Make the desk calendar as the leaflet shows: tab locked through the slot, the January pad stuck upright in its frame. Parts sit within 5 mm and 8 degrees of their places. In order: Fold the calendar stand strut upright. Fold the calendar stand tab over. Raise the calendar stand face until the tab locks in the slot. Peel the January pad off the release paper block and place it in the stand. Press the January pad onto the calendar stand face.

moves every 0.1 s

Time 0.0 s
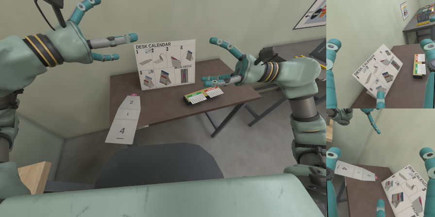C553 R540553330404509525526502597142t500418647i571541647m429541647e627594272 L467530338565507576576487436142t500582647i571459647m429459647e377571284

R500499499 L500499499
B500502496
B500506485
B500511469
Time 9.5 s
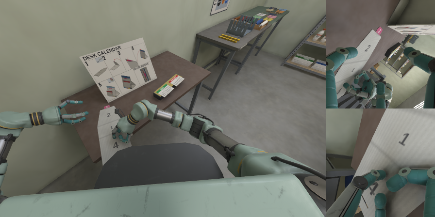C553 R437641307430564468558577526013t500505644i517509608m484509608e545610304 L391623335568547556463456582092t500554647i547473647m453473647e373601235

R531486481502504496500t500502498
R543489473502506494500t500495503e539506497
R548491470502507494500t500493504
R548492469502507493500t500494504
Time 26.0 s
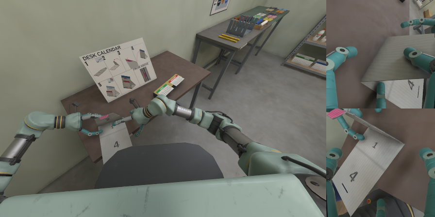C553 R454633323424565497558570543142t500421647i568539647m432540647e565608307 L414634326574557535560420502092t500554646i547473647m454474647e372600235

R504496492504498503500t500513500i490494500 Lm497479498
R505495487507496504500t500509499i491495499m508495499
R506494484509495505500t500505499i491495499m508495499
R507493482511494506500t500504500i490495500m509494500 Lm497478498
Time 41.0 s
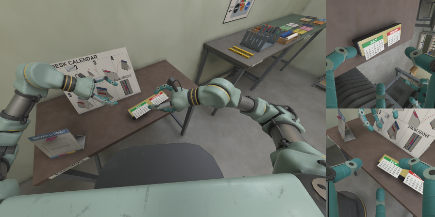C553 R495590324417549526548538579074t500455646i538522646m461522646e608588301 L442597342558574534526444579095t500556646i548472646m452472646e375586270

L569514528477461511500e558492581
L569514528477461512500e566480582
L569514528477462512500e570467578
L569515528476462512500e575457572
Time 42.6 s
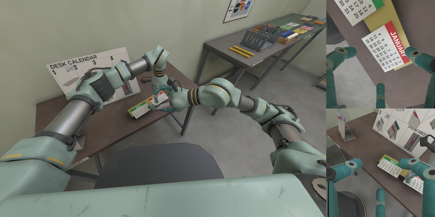C553 R495590324417549526547538579074t500455646i538522646m461522646e608587301 L497621366500600500435500576095t500556646i548472646m452472646e444565319

hold
hold
hold
L497498498
L496498498
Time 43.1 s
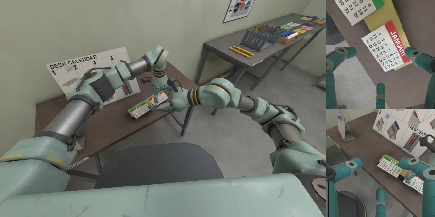C553 R495590324417549526547538579074t500455646i538522646m461522646e608587301 L497621366500600500436500576095t500556646i548472646m452472646e444565319

hold
hold
hold
hold
L500509500
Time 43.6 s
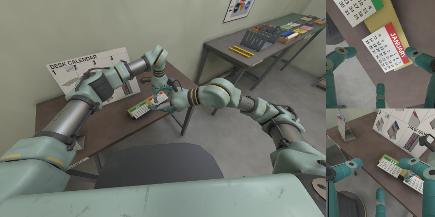C553 R495590324417549526547538579074t500455646i538522646m461522646e608587301 L497621366500600500435500576095t500556646i548472646m452472646e443565319

L501520500500500501500
L501526500e510511498
L501523500e508509498
L500517499e506506499
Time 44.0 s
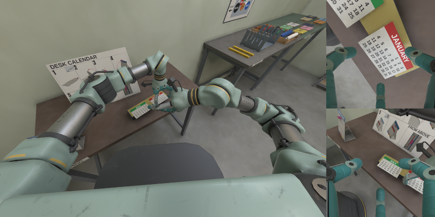C553 R495590324417549526547538579074t500455646i538522646m461522646e608587301 L497628366499600500435499576095t500556646i548472646m452472646e445568319

L499512498
L499507498
L499503499
L499501499
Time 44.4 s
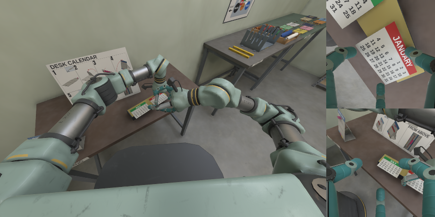C553 R495590324417549526547538579074t500455646i538522646m461522646e608588301 L497632366499600500435499576095t500556646i548472646m452472646e445569318

hold
hold
Lt500491500i492504500m508505500
Lt500488500i489506500m511506500
Lt500488500i489506500m511506500
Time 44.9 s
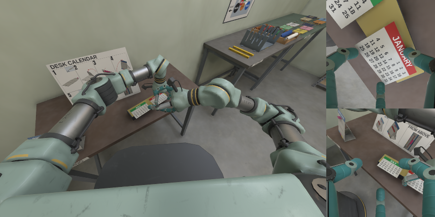C553 R495590324417549526547538579074t500455646i538522646m461522646e608588301 L497632366499600500435499576084t500551646i543475646m457475646e445569318

Lt500488500i490506500m510506500
Lt500501500i490507500m510507500
Lt500498500i499502500m501502500
Lt500494499i496504499m504504499
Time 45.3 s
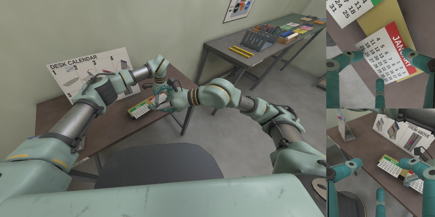C553 R495590324417549526547538579074t500455646i538522646m461522646e608588301 L497631366499600500436499576074t500551647i536478647m464478647e445569318

Lt500491499i494505498m506505498
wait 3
L499498498
L499496499
L499494499
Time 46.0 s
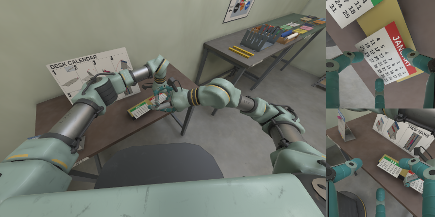C553 R495590324417549526547538579074t500455646i538522646m461522646e608588301 L497631366499600500435499576073t500551647i534477646m466477646e445569318

L499492499
L499488498
L499485498
L499479498
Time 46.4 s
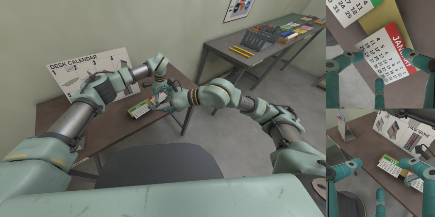C553 R495590324417549526547538579074t500455646i538522646m461522646e608588301 L497629366499600500435499576072t500551647i534477646m466477646e445567319

L499476498
L499480499
hold
hold
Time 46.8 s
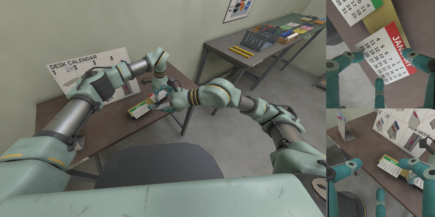C553 R495590324417549526547538579074t500455646i538522646m461522646e608588301 L497623366499600500435499576072t500551647i534477646m466477646e444563319

hold
hold
L498487498500501499500
L495477495500502498500
L485475488502506494500
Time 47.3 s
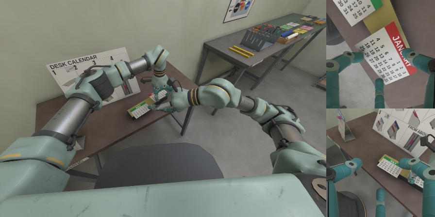C553 R495590324417549526547538579074t500455646i538522646m461522646e608588301 L497620366500600500436500577072t500551647i534477646m466477646e443562319

L474483479503510490500
L464491472504514487500
L461495470504515486500
L463496471503515487500
